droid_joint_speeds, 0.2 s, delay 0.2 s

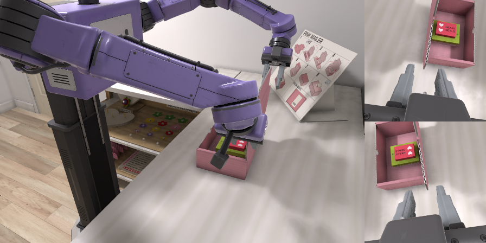R joints 116 37 44 77 1 -67 -68, 593 -161 984, 0 65 -76, 100 1 0, 37. L joints 115 42 45 74 0 -74 -68, 593 211 986, 0 -64 -77, -100 1 0, 36. Torso joints 754. Base. Camera 686 -688 1336, -38 78 -50, 91 42 -3

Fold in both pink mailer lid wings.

[-0.10, -0.09, 0.01, 0.01, -0.03, 0.17, -0.05, 0.61, -0.07, -0.06, -0.01, 0.07, -0.06, 0.22, -0.04, 0.62, 0.000, 0.000, 0.000, 0.00]
